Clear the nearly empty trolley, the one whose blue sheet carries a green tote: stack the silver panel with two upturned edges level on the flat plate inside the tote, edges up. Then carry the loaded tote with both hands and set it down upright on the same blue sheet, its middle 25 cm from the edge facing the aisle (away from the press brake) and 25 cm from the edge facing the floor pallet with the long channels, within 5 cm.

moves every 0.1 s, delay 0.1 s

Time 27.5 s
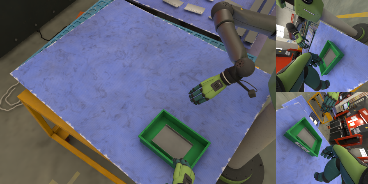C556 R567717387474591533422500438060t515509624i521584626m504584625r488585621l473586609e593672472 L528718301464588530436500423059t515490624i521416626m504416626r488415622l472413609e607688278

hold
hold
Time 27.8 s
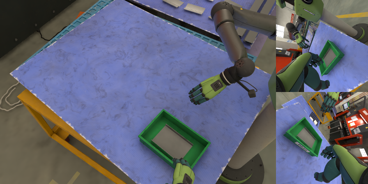C556 R567717387474591533422500438060t515509624i521584626m504584625r488585621l473586609e593673472 L528718301464588530436500423059t515490624i521416626m504416626r488415622l472413609e607688278

done
